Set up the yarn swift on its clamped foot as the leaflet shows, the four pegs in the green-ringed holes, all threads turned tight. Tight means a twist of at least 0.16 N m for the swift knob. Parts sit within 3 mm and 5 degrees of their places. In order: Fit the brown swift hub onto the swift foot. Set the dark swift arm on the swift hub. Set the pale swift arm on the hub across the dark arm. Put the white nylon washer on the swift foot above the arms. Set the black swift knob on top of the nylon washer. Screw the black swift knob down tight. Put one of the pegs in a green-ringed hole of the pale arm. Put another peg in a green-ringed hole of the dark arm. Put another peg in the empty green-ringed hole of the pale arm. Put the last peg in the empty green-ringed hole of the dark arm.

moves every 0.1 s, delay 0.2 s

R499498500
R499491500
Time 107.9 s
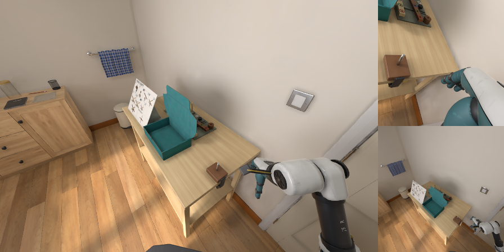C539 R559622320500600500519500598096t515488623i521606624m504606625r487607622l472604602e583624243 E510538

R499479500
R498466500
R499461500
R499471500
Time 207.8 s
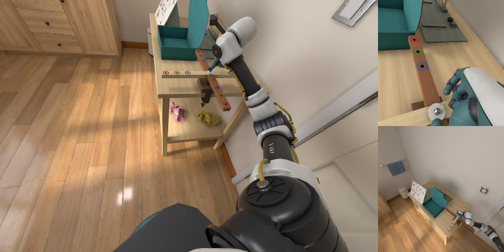C552 R536582400467594510545506589026t516518607i516575607m506544574r490540565l479539560e577580316 E460542

Rt500500501i500501502m500500501
R499498498t501496508i500508511m499501512
Rt503486516i501519517m498514535
Rt500476515i504525513m499537546
Rt499477507i507519504m501557535
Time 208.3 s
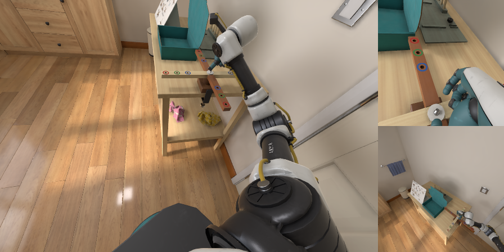C552 R536582400468594510545507589032t517515612i516581616m506543582r491540566l479539560e577580316 E460542

Rt499485501i506509500m502546515
Rt498493499m501527502
Ri501501500
hold
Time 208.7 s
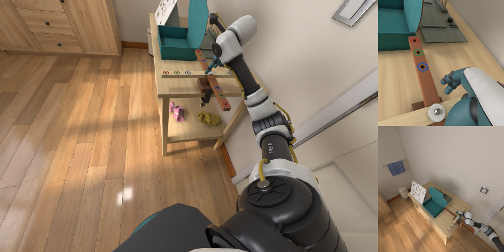C552 R536582400468594510545507589096t517489623i523605624m506600626r491540566l479539560e577580316 E460542

hold
R513493500500502498500t500516501i500489501m500489500
R527488503500505497500i500488501m500488500
R540485507499507496500t500513500i500488500m500489499
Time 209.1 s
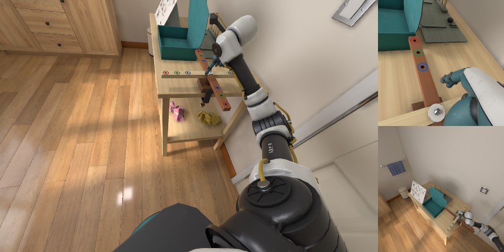C552 R536582400468594510545507589096t515488623i523606624m506606626r491540566l479539560e577580316 E460542

R546486510499508495500t500511500i500489500m500489500
R549487513499507495500t500507500i500488500m500488500
R550489514499507495500t500507500i500489500m500488500
R550490515499506495500t500505500i500496500m500495500
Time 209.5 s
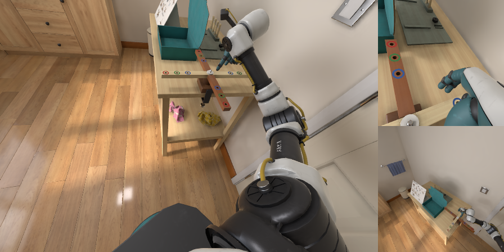C552 R553577404474596511554505584065t515508624i523587626m506589625r491540566l479539560e584571315 E460542

R549491515499505495500i500497500m500496500
R549491514500505496500
R551491512500505496500t500511499i500493499m500493499r500501498l500501498
R552490510500504497500t500504500i500498500m500498500r499500500l500501500
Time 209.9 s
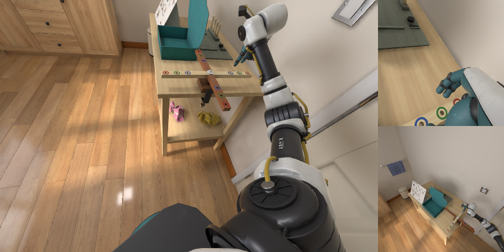C552 R573574410481598511561503580051t515514624i523579626m506580625r491540566l479539560e580570318 E460542

R549490508500503497500t500499500i500501500m501501500l500500501
R544490506r500500501
R535491503501502498500
R520493501
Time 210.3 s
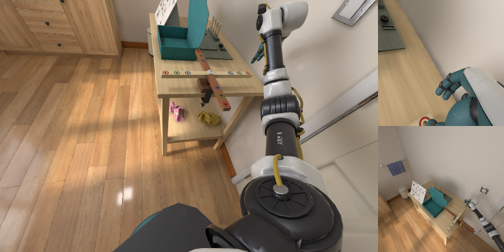C552 R592571414484598511564502576043t515519624i523577625m506577625r490540566l479540559e575566321 E460542

R506496499t500499500
hold
hold
hold
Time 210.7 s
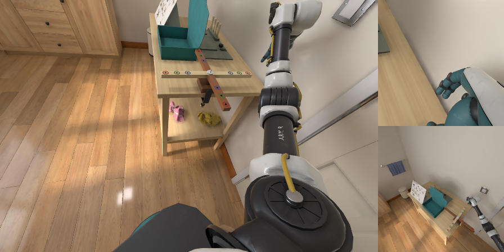C552 R601569416486598512566500575048t515516624i523578625m507579625r490540566l478539560e572562324 E460542

hold
R500498497
R499498496
hold
hold
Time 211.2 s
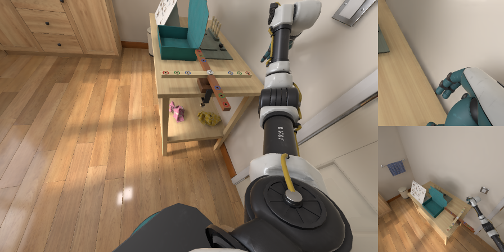C552 R601569416486598512566500575048t515515624i523578625m507579625r490540566l478539560e572562324 E460542

hold
R500499497
B503497501
B509492503
B517487504
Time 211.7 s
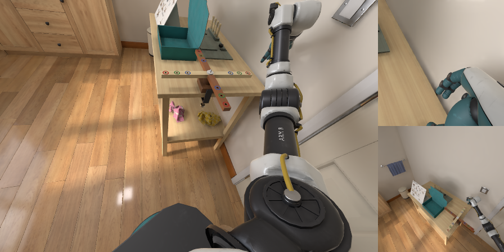C552 R601569416486598512566500575048t515515624i523578625m507579625r490540566l478539560e573562324 E460542

B523482506
B529476508
B535471509
B540468510
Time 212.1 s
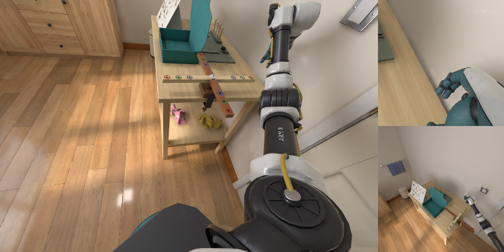C552 R601569416486598512566500575048t515515624i523578625m507579625r490540566l478539560e573562324 E460542

B544465511
B546463512
B548461513
B550460514
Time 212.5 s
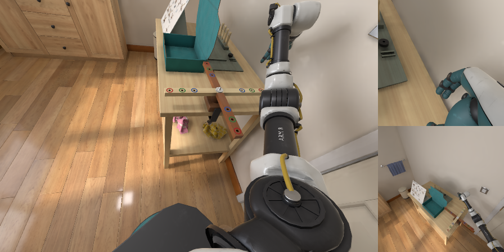C552 R601569416486598512566500575048t515515624i523578625m507579625r490540566l478539560e573562324 E460542

B550460514
B549461513
R499496496500500500500 B548462512
B546463512
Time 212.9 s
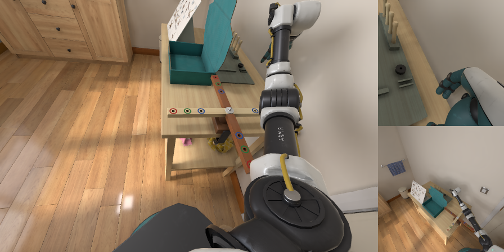C552 R601569415486598512566500575048t515515624i523578625m507579625r490540566l478539560e573562323 E460542

B542466511
R500499497 B537470510
B531475509
B526479507
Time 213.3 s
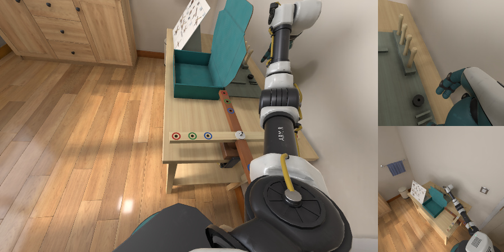C553 R601569415486598511566501575048t515515624i523578625m507579625r490540566l478539560e573562322 E460542

B520484505
B513489503
B506495502
hold
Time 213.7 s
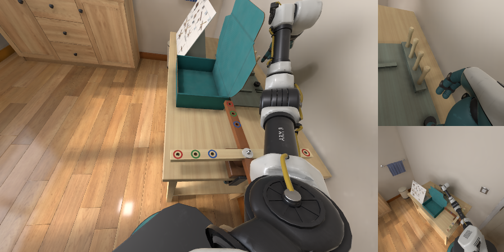C553 R602569415486598511566500575048t515515624i523578625m507579625r490540566l478539560e573562322 E460542

hold
hold
hold
hold
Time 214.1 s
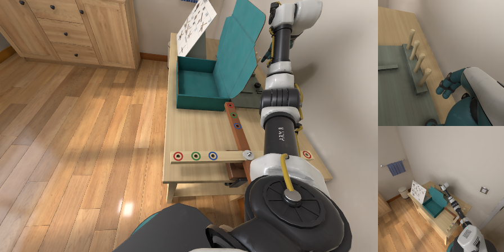C552 R601568416486598512566500575048t515515624i523578625m507579625r490540566l478539560e573562324 E460542

hold
hold
hold
hold
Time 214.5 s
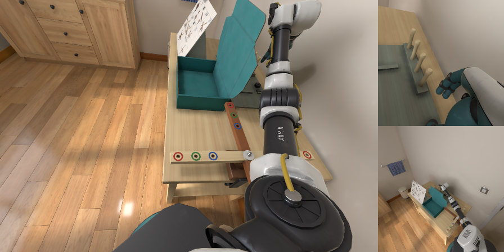C552 R601569416486598512566500575048t515515624i523578625m507579625r490540566l478539560e573562323 E460542

R504512494498503498500
R510527490496507495500
R515541487494510493500
R517545486493511493500
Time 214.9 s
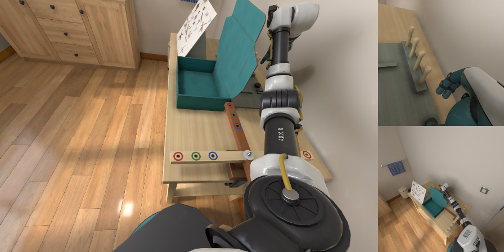C552 R603574414490599509569500572048t515515624i523578625m507579625r490540566l478539560e576565321 E460542

R515543486493510494500
R512535488494508495500
R507520491497505497500
hold
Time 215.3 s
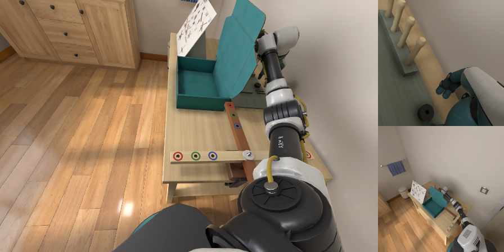C552 R610592410499600501578500562048t515515624i523578625m507579625r490540566l478539560e581570317 E460542

hold
R500497497
R500498497
R499502498
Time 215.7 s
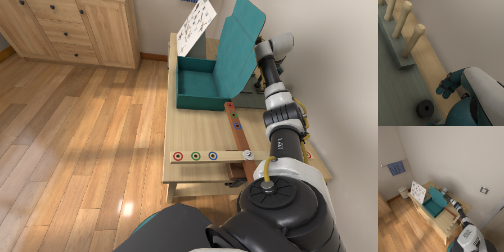C552 R611594409500600500579500561048t515515624i523578625m507579625r490540566l478539560e581571316 E460542

R498509500
R497515502
R497517502
R498515500
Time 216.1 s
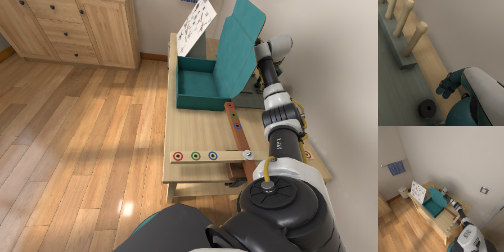C552 R610598410500600500579500561048t515515624i523578625m507579625r490540566l478539560e580573317 E460542

R499511498
R500506497
hold
R500499497
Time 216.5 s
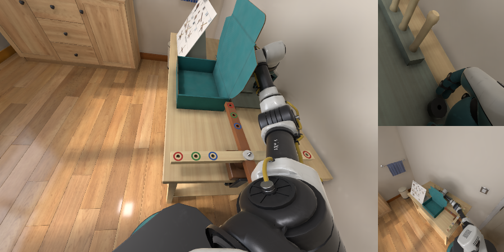C552 R610603411500600500579500561048t515515624i523578625m507579625r490540566l478539560e579574317 E460542

hold
Rt500512500i500488500m500488500
hold
Rt500511500i500488500m500488500
Rt500503500i500495500
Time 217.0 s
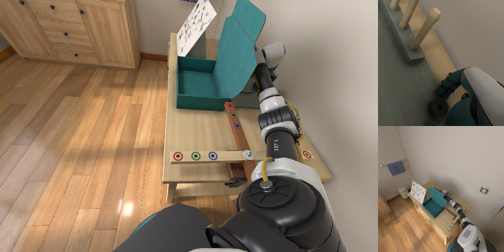C552 R610603411500600500579500561036t515521624i523572626m507572625r490540566l478539560e579575316 E460542

Rt500506498i500497499m499497499l500500499
Rt502522493i499490497m499491496r500500498l501500497
Rt504536486i498484494m499485493r500500497
Rt505538484i497481493m499483492r500500497l501500497
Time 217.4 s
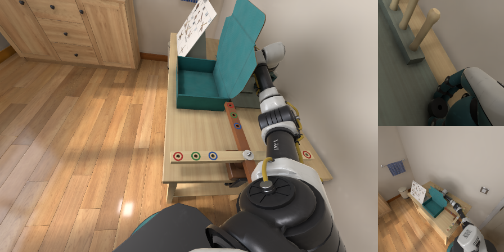C552 R610603411500600500579500561027t515525624i524567626m506566626r490540566l478539559e579575316 E460542

Rt505538483i497479492m499481491r500500497l501500497
Ri497478492r500500497
Rt504536485i497479493m500483493r500500497l500500498
Rt504534486i497480493m500484493r500500497l500500498
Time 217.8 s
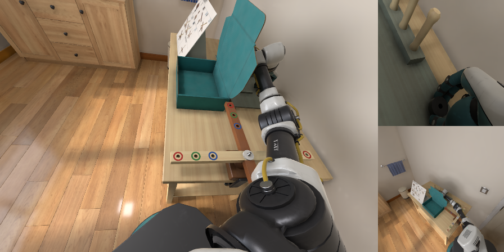C552 R610603411500600500579500561023t515528624i524567625m505565625r490540562l479539555e579575316 E460542

Rt503531488i498482494m500485494l500500498
R500496497t503528490i498484495m500487495r500501497l500501498
R500489497t503526491m500488495
R500479497500499500500t503525491i498485495
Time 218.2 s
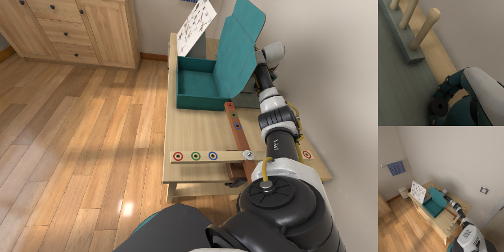C552 R610603411500600500579500561024t515527624i524566625m506565625r491540559l479539553e579575316 E460542

R503466495500494500500t503524492i498486496m500489496r499501499l500501499
R505456492500488500500
R505451491500483500500r499501499l500501499
R501453492500481500500
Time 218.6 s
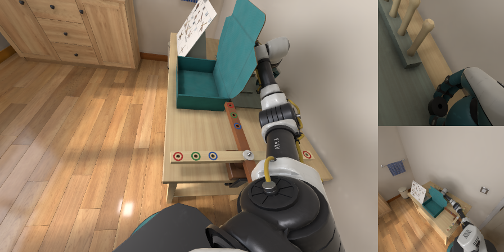C552 R611594410500600500576500565024t515527624i524567625m507566625r490541557l478541551e582569316 E460542

R495456494501481500500
R491458495501480500500
R489462496500480500500t503526491i498485495m499488495r500501500
R486467496500481500500
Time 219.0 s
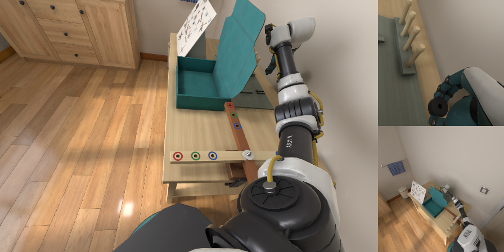C552 R610576409501600500557500582024t515527624i524567626m507566625r490542556l478542551e586561315 E460542

R482471495500481500500
R482474494500481500500
R481478494500481500500
R479481494500481500500t503527491i498484495m500487495
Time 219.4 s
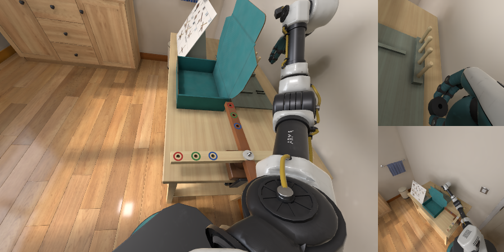C552 R604563408500600500532500595024t515527624i524566625m506566625r490543556l478542551e580559320 E460542

R478484494500481500500
R477486493500481501500
R476489493500481501500
R475491492500480500500
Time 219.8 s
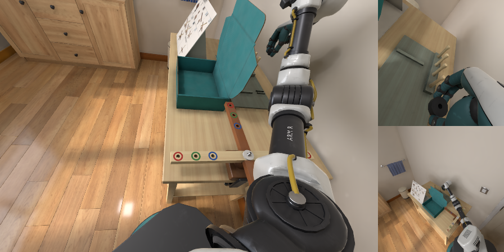C552 R596557407500600500506500600024t515527624i524566625m507566625r490543556l478542551e576556322 E460542

R474494492500480500500
R473495491500481500500
R473497491500481500500
R474498491500481501500
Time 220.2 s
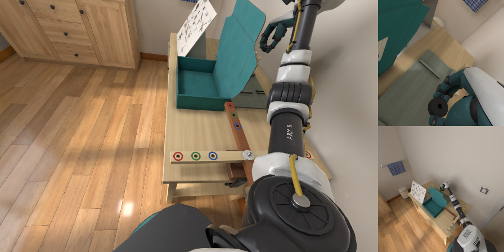C552 R586554404501600500478500598024t515527624i524566625m507565625r490543556l478542551e576556323 E460542

R477499492500483501500t503526491i497485495m499488495
R481499493500486501500
R488499495500492500500
hold
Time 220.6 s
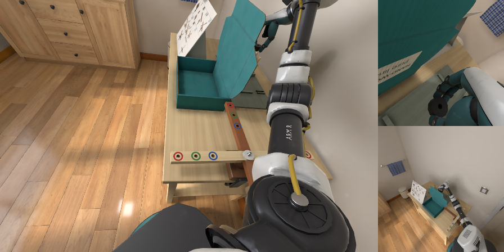C552 R576554402500600500455500589024t515527624i524566625m506565625r490543556l478542551e575557323 E460542

R499498497t503527490i498484495
R500498497500500501500
hold
hold
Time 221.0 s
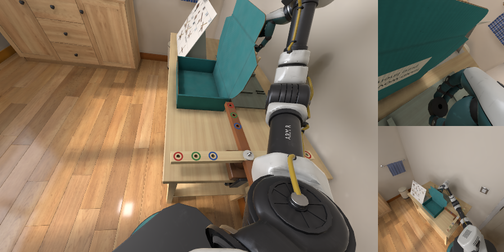C552 R574554401501600500451500587024t515527624i523566625m506565625r490543556l478542551e575557323 E460542

R500496498
R500491497501500500500e499493500
R500484497e499485498
R501476496e498477498
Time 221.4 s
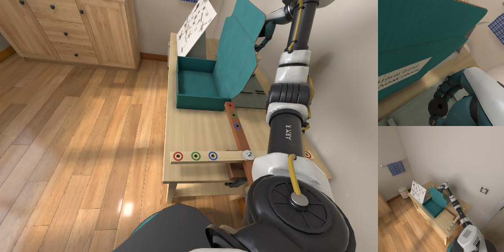C552 R574553401500600500450500587024t515527624i524566625m506565625r490543556l478542551e575556323 E460542

R501472497e492472500
R500469497e487468502
R499470498500500500500e488469502
R498474499e492472500
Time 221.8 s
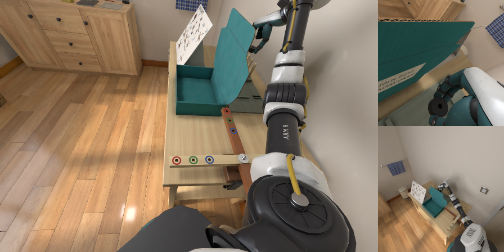C551 R570554406499600501450499587024t515527624i524566625m506565625r490543556l478542551e569555327 E460542

R499477499e496474498
R500476498e496472498
R500476498e496472498
R499477498e496473498
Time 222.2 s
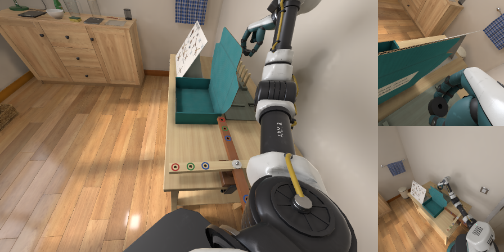C549 R566555410499600501450499586024t515527624i524566625m506565625r490543556l478542551e562555331 E460542

R499477498e497474498
R499478498e496474498
R499477498e496473499
R499479498e497474498
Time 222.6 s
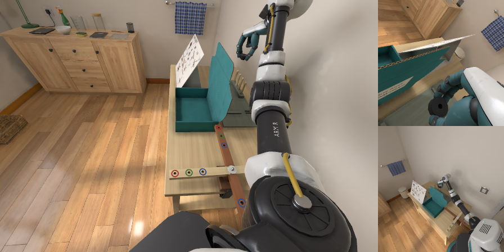C547 R562556414499600501449499586024t515527624i524566625m506565625r490543556l478542551e557555335 E460542

R499480498e498475498
R499481498500500499500e498477498
R499485498e501481497
R499492498e503489498
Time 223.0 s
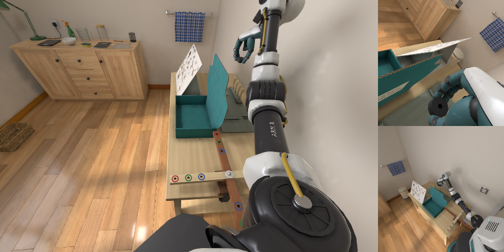C546 R559558418500600500449499586024t515527624i524566625m506565625r490543556l478542551e554555337 E460542

hold
hold
hold
hold
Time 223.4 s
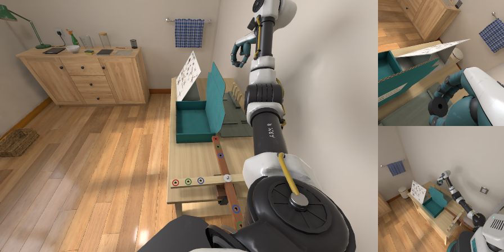C545 R558561419500600500449500586024t515527624i524566625m506565625r490543556l478542551e553558338 E460542

hold
hold
B501502496
B502506490
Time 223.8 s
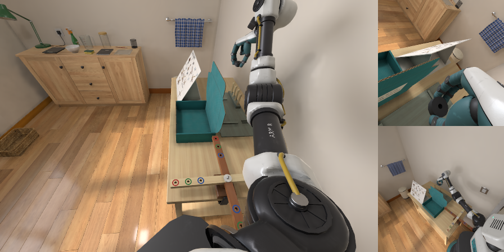C545 R558560419500600500449500586024t515527624i524566625m506565625r490543556l478542551e553558337 E460542

B503510484
R497496496500500500500 B504513478
B506517471
B507521465
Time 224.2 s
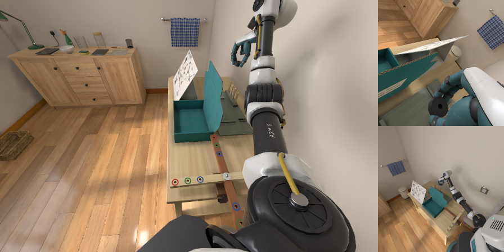C545 R558560419500600500449500586024t515527624i524566625m506565625r490543556l478542551e553558337 E460542

B509524459
B510527453
B511530448
B512532444
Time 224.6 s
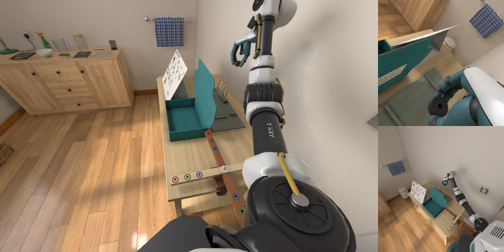C545 R558560419500600500449500586024t515527624i524566625m506565625r490543556l478542551e553557337 E460542

B513535439
B515539433
R499498497 B516540430
B517542426
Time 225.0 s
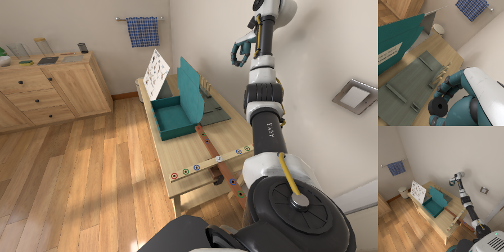C545 R558560419500600500449500586024t515527624i524566625m506565625r490543556l478542551e552557338 E460542

B517544424
B518546420
B518546419
B519548416
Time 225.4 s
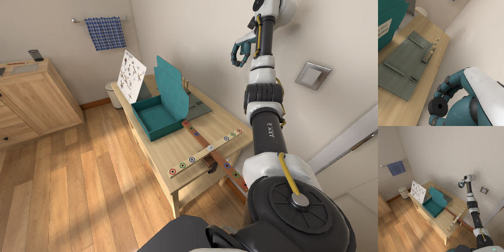C545 R558560419500600500449500586024t515527624i524566625m506565625r490543556l478542551e553557338 E460542

B520549415
Rt502527491i498483494 B520548416
B520548415
B519548416
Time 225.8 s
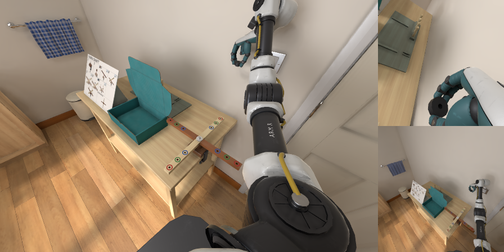C545 R558560419500600500449500586024t515527624i524566625m506565625r490543556l478542551e553557338 E460542

B519549415
B519547418
B519546419
Rt504526491i497484495 B518544422
